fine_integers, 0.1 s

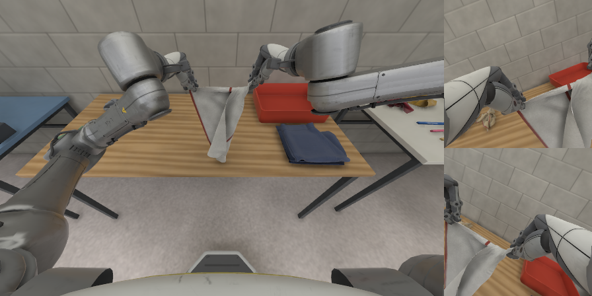R 602 -102 411, 40 28 -87, 89 12 44, 0, tips 18 47 134, 26 55 136, 8 53 136, -11 51 132. L 606 96 392, 40 -29 -87, -91 -5 -40, 0, tips 17 -42 135, 25 -53 135, 9 -52 136, -12 -52 131. Base. Head 0 49. Camera 134 0 623, 66 0 -75, 0 -100 0
60180,-10239,41075,18582,22490,7326,0,1789,4680,13443,2578,5531,13608,840,5262,13578,-1135,5121,13161,60591,9585,39227,-20822,21059,-7678,0,1711,-4242,13510,2525,-5313,13538,873,-5222,13610,-1166,-5163,13089,0,0,0,12,8481

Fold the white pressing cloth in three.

60384,-10091,40462,19718,21517,6982,0,2262,8127,11609,1931,3237,12483,520,4135,12910,-1136,5118,13162,60500,10018,39967,-20426,21093,-7116,33,2188,-8007,11627,1924,-3315,12610,541,-4092,12957,-1167,-5157,13090,-7,5,0,4,8479
